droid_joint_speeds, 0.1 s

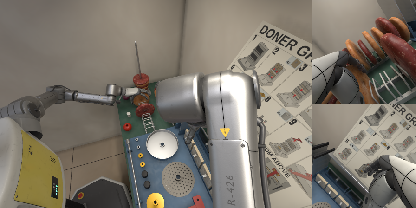R joints 89 59 -43 95 -107 100 -130, 619 -170 511, 0 0 -100, 100 0 0, 104, tips 9 -10 133, 25 112 135, 7 113 135, -11 113 131. L joints 5 61 -27 107 19 -27 43, 624 419 78, 38 -8 -92, -90 19 -38, 104, tips 8 16 129, 24 -96 138, 6 -121 133, -11 -106 131. Torso joints 688. Base. Camera 400 -319 899, 28 60 -75, 88 -47 -4

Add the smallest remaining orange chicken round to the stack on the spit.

[0.00, 0.01, 0.01, 0.02, 0.01, 0.01, 0.01, 0.00, 0.000, 0.000, 0.000, 0.000, 0.000, 0.000, 0.000, 0.000, 0.000, 0.000, 0.000, 0.000, 0.06, 0.31, 0.08, 0.31, 0.21, -0.20, 0.12, 0.12, 0.000, 0.000, 0.000, 0.000, 0.000, 0.000, 0.000, 0.000, 0.000, 0.000, 0.000, 0.000, 0.000, 0.000, 0.000, 0.00]
